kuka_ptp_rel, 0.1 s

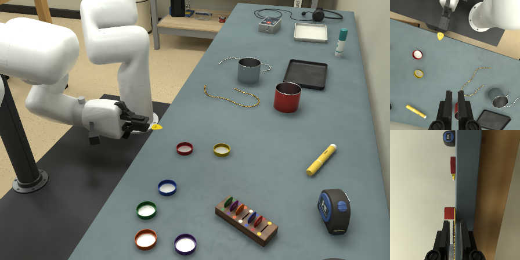R joints 93 51 21 99 -84 112 -119, 137 181 1, 100 -1 0, 0 0 -100, 14. L joints 57 -54 -14 125 -12 108 -117, 235 252 300, 0 0 -100, -30 95 0, 7. Camera 514 -540 552, -24 78 -58, 96 28 -1

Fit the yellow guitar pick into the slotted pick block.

R: PTP_REL {A1 -0.10, A2 -0.06, A3 -0.06, A4 0.05, A5 -0.09, A6 -0.12, A7 -0.05}
L: GRIP(8.6)
